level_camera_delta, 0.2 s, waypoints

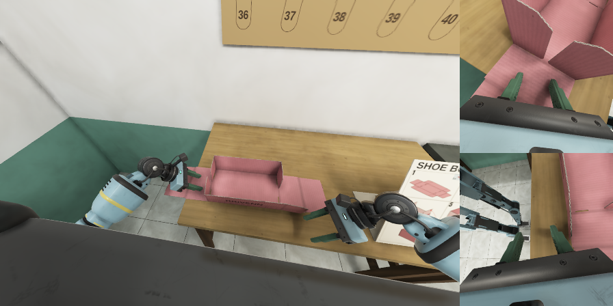R 259 519 147, -66 75 -2, -2 2 100, 55. L -136 578 350, 66 73 15, 22 0 -97, 54. Base. Camera 595, 0 74 67, 100 0 0

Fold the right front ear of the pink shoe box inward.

R499539511500511500504 L500505500500500501499 B500500500
